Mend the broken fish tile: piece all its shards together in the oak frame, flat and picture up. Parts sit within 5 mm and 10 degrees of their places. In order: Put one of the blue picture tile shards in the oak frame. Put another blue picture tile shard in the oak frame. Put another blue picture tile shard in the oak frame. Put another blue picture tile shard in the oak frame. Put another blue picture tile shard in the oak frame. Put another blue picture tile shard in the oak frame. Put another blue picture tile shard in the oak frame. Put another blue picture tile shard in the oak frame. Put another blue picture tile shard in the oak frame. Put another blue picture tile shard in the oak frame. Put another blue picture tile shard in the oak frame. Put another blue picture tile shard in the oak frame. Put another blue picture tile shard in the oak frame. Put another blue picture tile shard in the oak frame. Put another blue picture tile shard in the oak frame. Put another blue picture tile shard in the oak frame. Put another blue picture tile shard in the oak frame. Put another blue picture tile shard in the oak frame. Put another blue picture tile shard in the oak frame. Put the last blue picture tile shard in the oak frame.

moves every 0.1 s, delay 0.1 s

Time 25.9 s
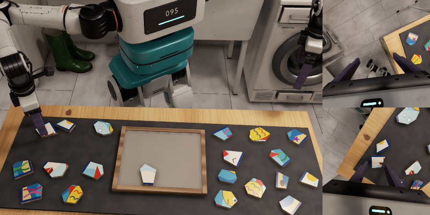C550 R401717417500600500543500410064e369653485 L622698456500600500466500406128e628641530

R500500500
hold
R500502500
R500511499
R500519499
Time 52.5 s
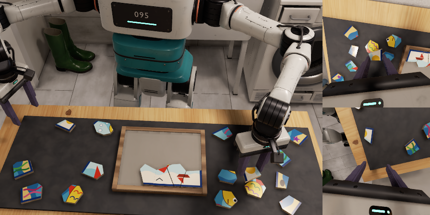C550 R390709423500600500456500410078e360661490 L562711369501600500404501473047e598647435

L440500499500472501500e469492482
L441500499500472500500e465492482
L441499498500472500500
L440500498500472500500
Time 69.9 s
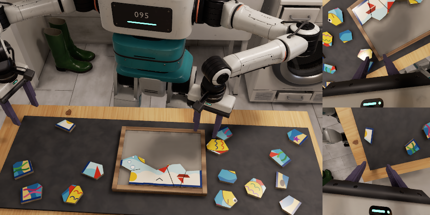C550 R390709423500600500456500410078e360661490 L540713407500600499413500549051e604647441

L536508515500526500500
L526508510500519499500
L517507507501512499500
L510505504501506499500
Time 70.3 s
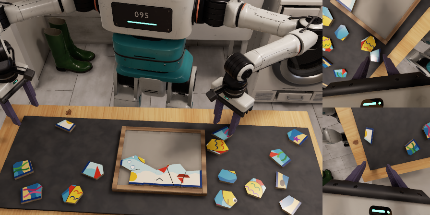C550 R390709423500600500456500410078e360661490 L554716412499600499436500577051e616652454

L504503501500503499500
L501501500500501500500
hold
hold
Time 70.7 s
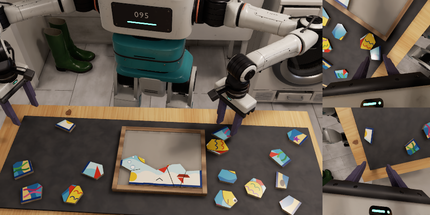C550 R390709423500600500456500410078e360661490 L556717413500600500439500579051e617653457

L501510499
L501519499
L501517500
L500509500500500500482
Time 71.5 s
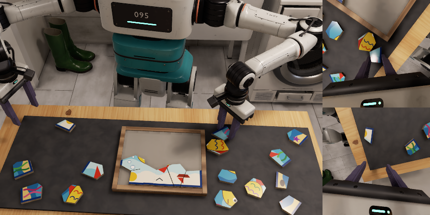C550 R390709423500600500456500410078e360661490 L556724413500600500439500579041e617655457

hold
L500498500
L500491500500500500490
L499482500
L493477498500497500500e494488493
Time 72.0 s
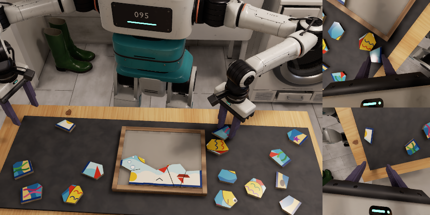C550 R390709423500600500456500410078e360661490 L556721413500600500439500579041e617654457

L483476496500494500500e489485485
L470481493500489499500e482487474
L458489490500485500500
L448495488500482500500
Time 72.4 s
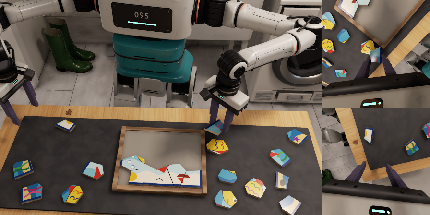C550 R390709423500600500456500410078e360661489 L546712410501600500429501571041e613649450

L443498487500480500500
L442500486500480501500
L442500486499479501500e452489469
L441500487499479501500e449489473
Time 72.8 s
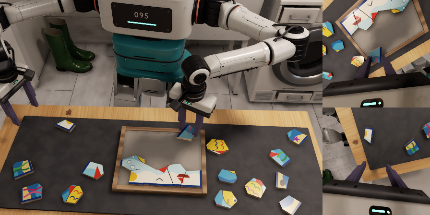C550 R390709423500600500456500410078e360661489 L521711405501600501411500546041e594644432

L441500486499479501500
L442501486499479501500
L444502486499480501500
L449505487499482501500
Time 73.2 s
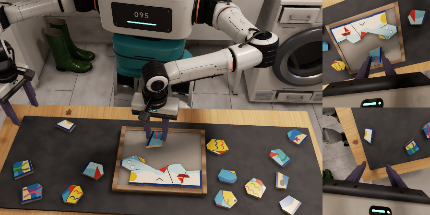C550 R390709423500600500456500410078e360661490 L495711399501600501401501515041e569641422

L457506489499485501500
L469506492499489501500
L480506494499492501500
L490505496499495500500
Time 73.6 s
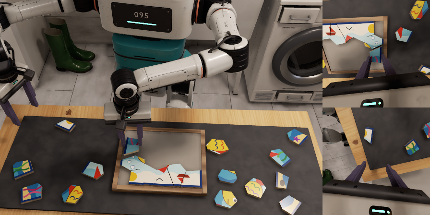C550 R390709423500600500456500410078e360661490 L477714396500600501400500494041e549642419

L496502498
hold
L500500499
hold
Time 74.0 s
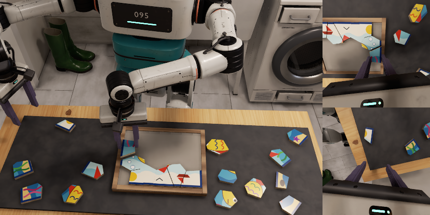C550 R390709423500600500456500410078e360661490 L475715395500600500400500492041e546643419

hold
L501505501
L501510502
L501508500
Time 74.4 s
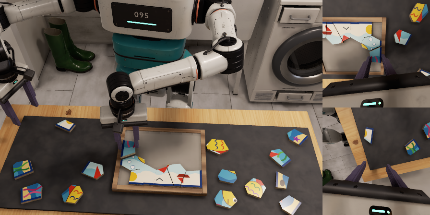C550 R390709423500600500456500410078e360661490 L475716395500600500400500492041e546644419

L500504498
L500503498
L499504499500501500510
L500503499500501500504
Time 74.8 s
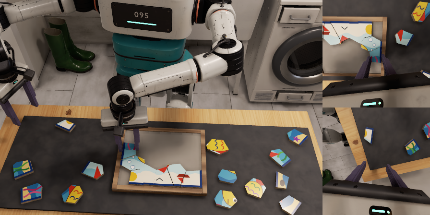C550 R390709423500600500456500410078e360661490 L475719395500600500400500492041e546645419

L500501500
hold
hold
hold
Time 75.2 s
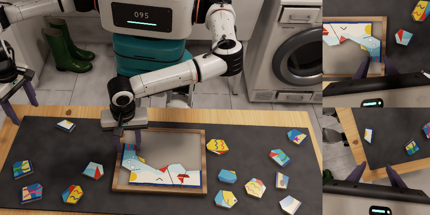C550 R390709423500600500456500410078e360661490 L475719395500600500400500492048e546645419

L500499500
L500495500
L501490500500499500519
L508488500500496500500
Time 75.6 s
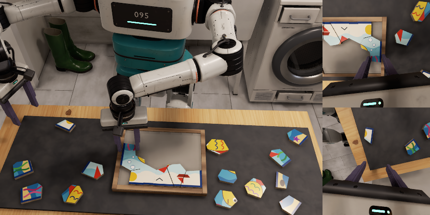C550 R390709423500600500456500410078e360661490 L475718395500600500400500492045e546645419

L517488501500492500500
L531490503500485500500
L544494504500478500500
L553498505501474500500e551493510
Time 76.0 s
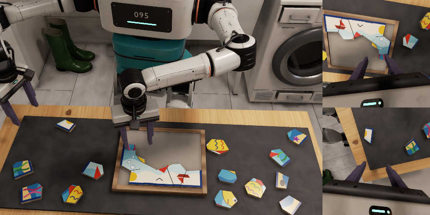C550 R390709423500600500456500410078e360661490 L486713395500600499403500474064e554642419

L558499505501472500500
L560500505500471500500
L560501505501470499500
L560502505501470499500
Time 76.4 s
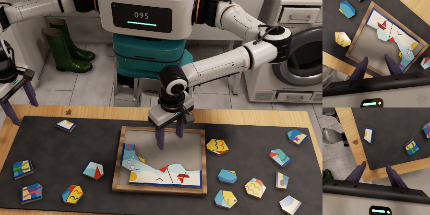C550 R390709423500600500456500410078e360661490 L512713397499600499423499436064e578640425

L559503505501471499500
L553505504501474500500
L545507503500479499500e530505524
L533508503500485499500
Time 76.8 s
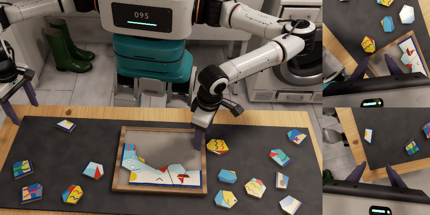C550 R390709423500600500456500410078e360661490 L536714399499600500457499410064e599643437

L521507502501490499500
L512506501501494499500
L505503500500497499500
hold
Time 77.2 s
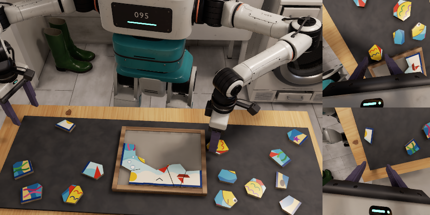C550 R390709423500600500456500410078e360661490 L545717399500600500470500405064e606645443

L500500500500500500500
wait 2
L500510500
L500519500
L500516499
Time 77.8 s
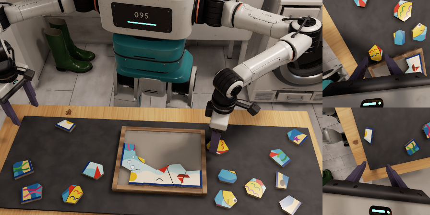C550 R390709423500600500456500410078e360661490 L545719399500600500470500405064e606646443

L500508499
L500503500
hold
hold
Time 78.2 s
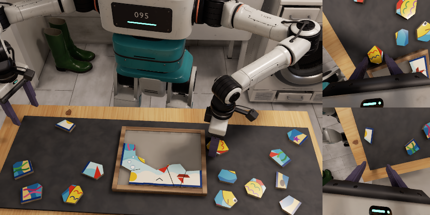C550 R390709423500600500456500410078e360661490 L545724399500600500470500405064e606647442

L500500500500500500482
hold
hold
hold
hold
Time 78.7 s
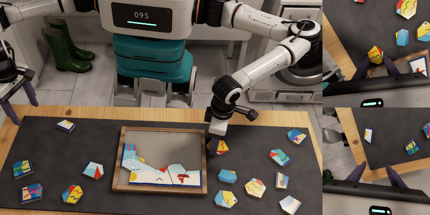C550 R390709423500600500456500410078e360661490 L545724399500600500470500405053e606647442

hold
L500498500
L500490500500500500490
L499482500
L493477498
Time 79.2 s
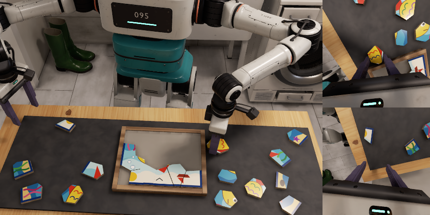C550 R390709423500600500456500410078e360661490 L545721399500600500470500405053e606647443

L485476495
L473481492500501500500
L462489488e469485477
L453495486500501500500e461487473
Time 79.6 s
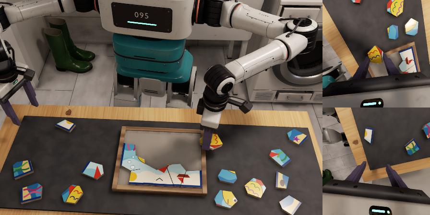C550 R390709423500600500456500410078e360661489 L536712397500600500469500405053e601643439

L448498484500502500500
L448501484
L449503484499501501500
L454504486499502501500
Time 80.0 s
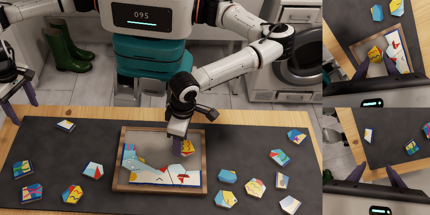C550 R390709423500600500456500410078e360661490 L513711390501600501467501405053e581639427

L461506488
L471506490
L482506493
L491504496
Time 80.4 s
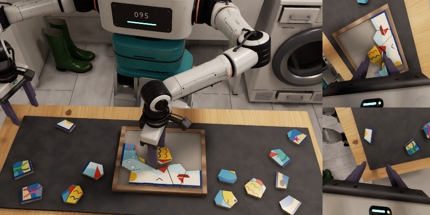C550 R390709423500600500456500410078e360661490 L497714385500600501466501406053e564640421

L496502499
hold
L500500500
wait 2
L500506500
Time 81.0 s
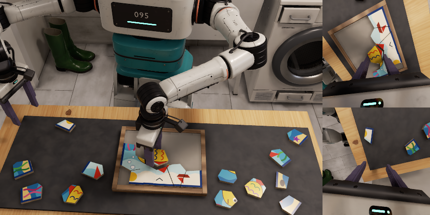C550 R390709423500600500456500410078e360661490 L495715385500600500466500406053e561641420

L500511500500501500500
L499508497
L499502495
L499501496
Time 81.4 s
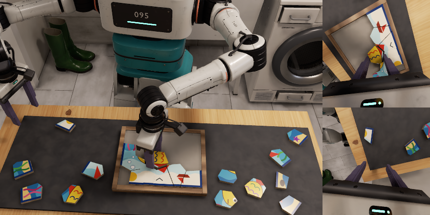C550 R390709423500600500456500410078e360661490 L495718384500600500465500406053e561643420

L500501499500500500510
L500500500500500500504
hold
hold
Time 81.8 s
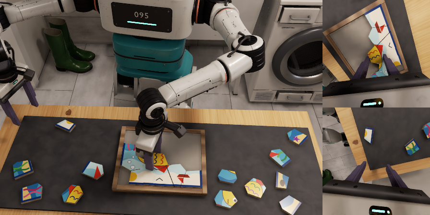C550 R390709423500600500456500410078e360661490 L495718383500600500465500406053e560643420

hold
hold
hold
L500495500
L501491499500500500503
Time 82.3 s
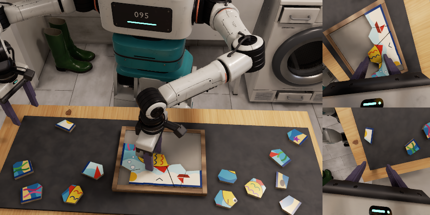C550 R390709423500600500456500410078e360661490 L495718383500600500465500406057e560643420

L506489497
L513490493500499500500
L522493487
L531497482500499500500
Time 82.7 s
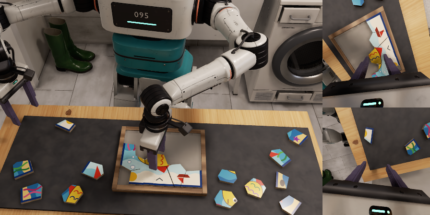C550 R390709423500600500456500410078e360661490 L499713381500600500466500406060e562641420

L539499478
L543500476500499500500
L543500476500498500500
L543500475
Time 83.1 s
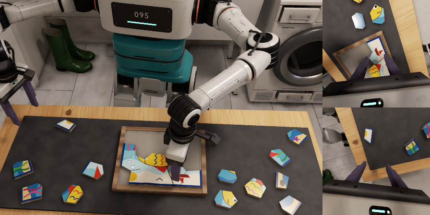C550 R390709423500600500456500410078e360661490 L517713371499600500467500405060e570643422

L543501475500498499500
L543503476
L539506478499499499500
L532508481499499500500
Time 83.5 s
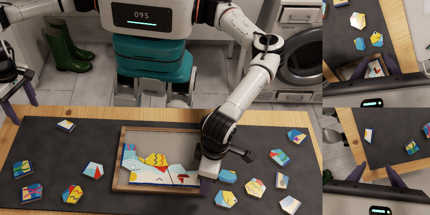C550 R390709423500600500456500410078e360661490 L536714360500600501470501405060e575645423

L523507486
L515507491
L508505495
L503502498
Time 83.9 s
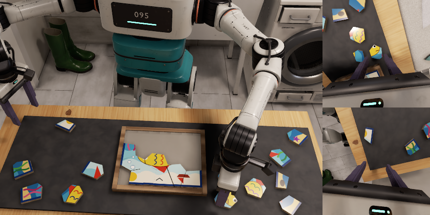C550 R390709423500600500456500410078e360661490 L545717354499600500470500405060e576648423

hold
L500500500
hold
L500500500500499500500
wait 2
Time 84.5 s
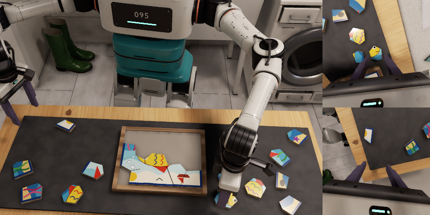C550 R390709423500600500456500410078e360661490 L545717354500600500471500404060e576648423

L500510500
L500519500
L501516500
L501508500500500500482
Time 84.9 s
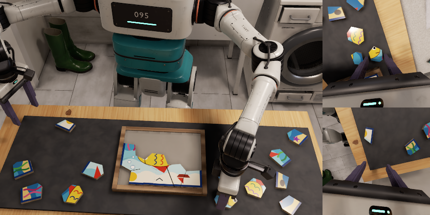C550 R390709423500600500456500410078e360661490 L545722354500600500471500404060e576650422

L500503500
hold
hold
hold
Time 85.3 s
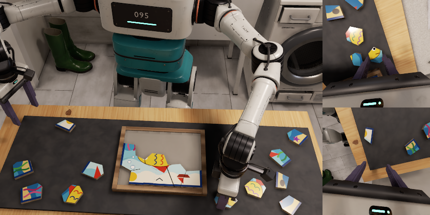C550 R390709423500600500456500410078e360661490 L545724354500600500471500404048e576651422

hold
L500499500
L500491500500500500490e499492501
L499482500
L494476504500503500500
L488475509500507500500
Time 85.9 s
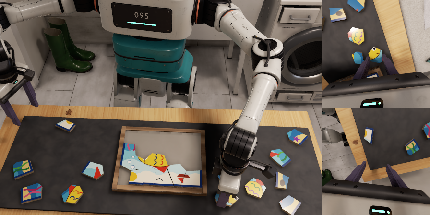C550 R390709423500600500456500410078e360661489 L545718354500600500470500404048e576648423

L478481516500513500500
L469489522500518500500
L463495527500522500500
L460498529501524500500
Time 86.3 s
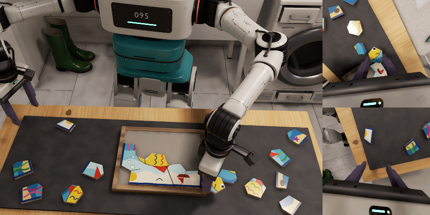C550 R390709423500600500456500410078e360661489 L534711362500600499450499414048e577644424

L458500530501524500500
L457500531501525500500
L458500531501525500500
L458500530500524501500
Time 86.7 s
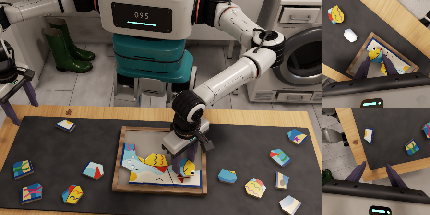C550 R390709423500600500456500410078e360661489 L515711376501600500421501439048e574642423

L458502530500525501500
L459503530501525500500
L463504527501521500500e477497495
L469505522500518501500
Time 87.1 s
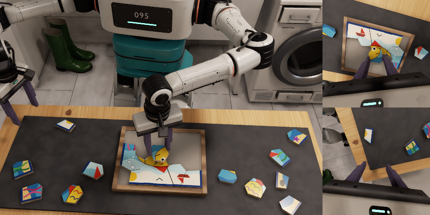C550 R390709423500600500456500410078e360661489 L497712390501600500404501473048e566642421

L477506516500513501500
L485506511501509500500
L492504506500505500500
L496501502500502501500
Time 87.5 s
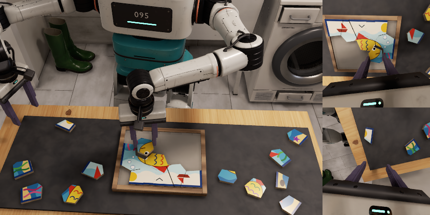C550 R390709423500600500456500410078e360661490 L488715396501600500400501491048e559642420

L499500501
hold
hold
hold
L500502498
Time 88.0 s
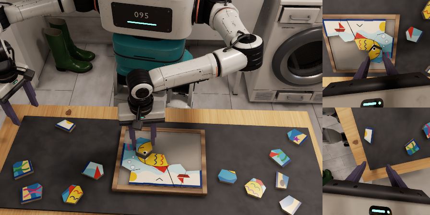C550 R390709423500600500456500410078e360661490 L487715397500600500400500492048e559642420

L500504497
L499507499
L499507500
L500505498
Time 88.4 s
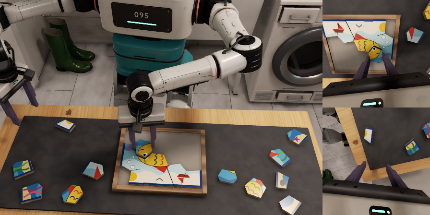C550 R390709423500600500456500410078e360661490 L487717396500600500400500492048e558643420

L500502496
L499501497500499500500
L499500499500499500510
L500500500499500500505
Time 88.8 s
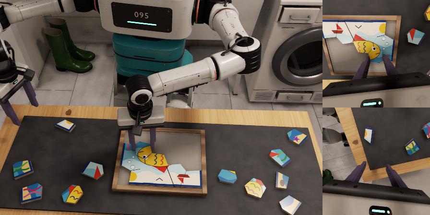C550 R390709423500600500456500410078e360661490 L487718395500600500400500491048e558644419

hold
L500500499500500500500
L500500499
hold
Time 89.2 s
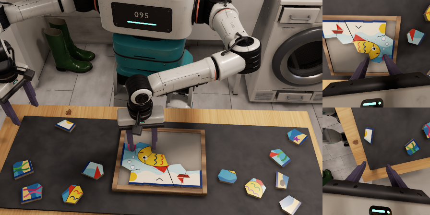C550 R390709423500600500456500410078e360661490 L487718395500600500400500491056e558644419

R500500499500500500487 L500499501
R501500494 L500495501
R502501487 L501490499500500500515
R503501479 L505488494
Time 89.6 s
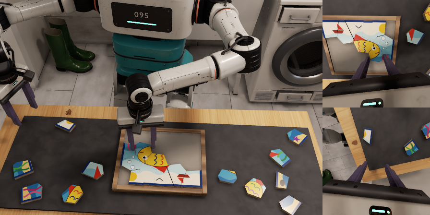C550 R390709421500600500456500410065e361661488 L487716395500600500400500491053e558643419

R504501472 L510489489
R505501470 L517492480500501500500
R505502470 L524494471
R504502470 L529497465500502500500
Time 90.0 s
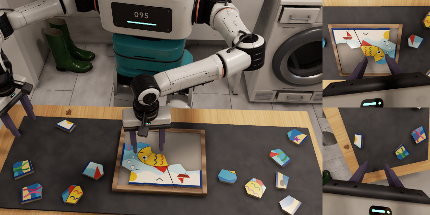C550 R392710409500600501456501410065e366661479 L493712388500600500400500492068e560642420

R504501470 L532500462
R504501470 L533501461500502500500
R504502471 L533500461
R504502471 L532500461499501499500
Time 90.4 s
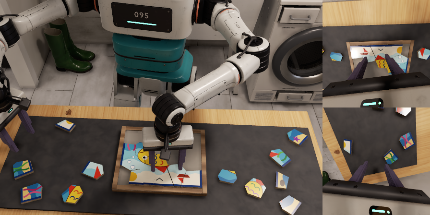C550 R393711396501600501456501410065e374660468 L507712371499600501400499495068e564644420

R505501471 L532500461499502499500
R504501473 L529500465
R503502478 L524500470499501500500
R502501484 L517500478
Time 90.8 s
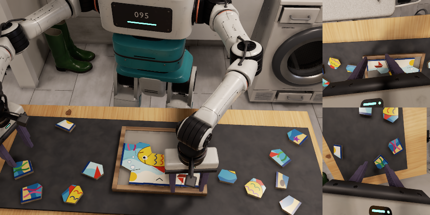C550 R395711384501600501456501410065e385658457 L520712354499600501400500497068e559647419

R501500489 L511500486499501499500
R500500494 L506499492
R500501497 L502500496
L500500499
